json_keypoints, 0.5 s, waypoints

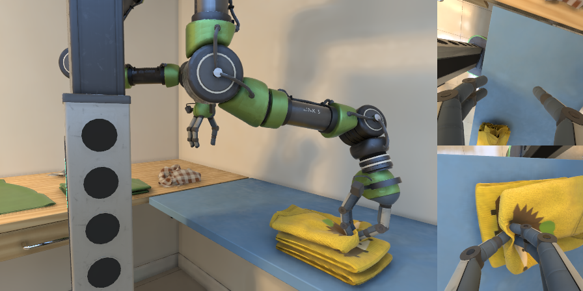R 379 -324 874, -10 23 -97, -20 95 24, 0, tips 0 -7 144, 12 7 147, -12 11 146. L 253 196 1027, -1 0 -100, 93 37 -1, 76, tips 0 47 146, 12 -45 147, -12 -46 147. Base. Camera -178 -701 1133, 48 87 -12, 88 -48 2
{"right": {"points": [390.7, -351.3, 989.7, 380.5, -333.4, 871.1, 376.6, -314.4, 875.9], "thumb": [0.0, -6.8, 144.1], "index": [11.5, 7.4, 146.8], "middle": [-11.5, 10.8, 146.3]}, "left": {"points": [253.9, 196.4, 1147.1, 297.8, 214.0, 1026.8, 208.8, 178.9, 1027.3], "thumb": [0.0, 47.2, 145.7], "index": [11.5, -45.4, 146.8], "middle": [-11.5, -45.8, 146.7]}, "base": [0.0, 0.0, 0.000]}

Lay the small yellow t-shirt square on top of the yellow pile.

{"right": {"points": [386.0, -352.9, 986.9, 381.8, -337.6, 867.5, 377.3, -318.6, 871.8], "thumb": [0.0, 5.9, 137.9], "index": [11.5, -5.2, 141.1], "middle": [-11.5, -0.4, 141.7]}, "left": {"points": [254.1, 196.3, 1147.1, 298.0, 213.9, 1026.8, 208.8, 178.7, 1027.3], "thumb": [0.0, 47.5, 145.6], "index": [11.5, -45.7, 146.8], "middle": [-11.5, -45.6, 146.4]}, "base": [0.0, 0.1, 0.000]}
